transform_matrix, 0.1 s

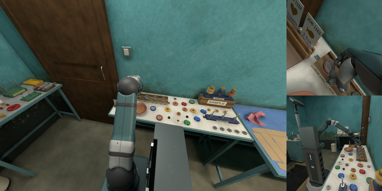R 138 -664 861, -5 -2 -100, 17 -98 1, 11, tips 18 28 106, 17 65 108, 7 43 74. Base. Head -79 39. Camera -44 89 1497, 14 -76 -63, -98 -19 0
matrix: 0.983 0.174 -0.055 0.138 0.173 -0.985 -0.024 -0.664 -0.058 0.014 -0.998 0.861; gripper: 0.011; thumb: 0.018 0.028 0.106; index: 0.017 0.065 0.108; middle: 0.007 0.043 0.074
base: 0.000 0.000 0.000
head: -1.385 0.685

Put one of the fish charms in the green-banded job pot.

matrix: 0.949 0.286 -0.132 0.133 0.280 -0.958 -0.068 -0.636 -0.146 0.028 -0.989 0.862; gripper: 0.012; index: 0.017 0.066 0.108; middle: 0.007 0.044 0.074
head: -1.384 0.686
